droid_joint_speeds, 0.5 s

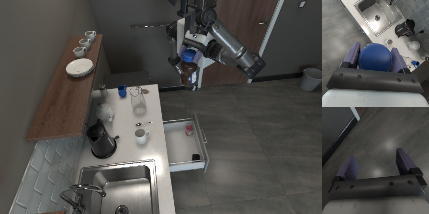R joints -12 17 -91 51 43 -56 -135, -225 -193 652, -72 -19 -67, -26 97 0, 89. L joints 129 58 -78 99 84 -106 49, 478 380 1642, 65 15 -75, 23 -97 1, 66. Torso joints 548. Base. Camera 998 890 2120, -38 -55 -74, -79 61 -5

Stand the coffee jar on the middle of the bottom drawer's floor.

[0.00, 0.00, 0.00, 0.00, 0.00, 0.00, 0.00, 0.05, 0.00, 0.00, 0.00, 0.00, 0.00, 0.00, 0.00, 0.40, 0.000, -0.004, -0.003, 0.021]
